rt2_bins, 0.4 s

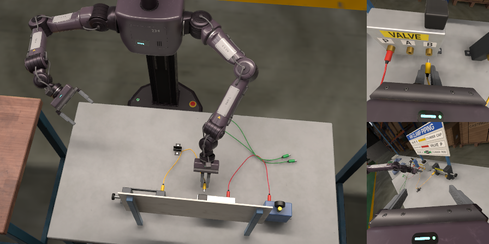R 507 -247 324, 45 81 -39, 73 -58 -36, 110. L 694 304 64, 66 0 -75, 0 -100 0, 13. Base. Camera 1311 287 1954, -44 -5 -90, -10 99 -1

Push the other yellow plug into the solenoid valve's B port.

0 128 128 128 128 128 128 0 144 128 128 126 128 128 255 128 128 128
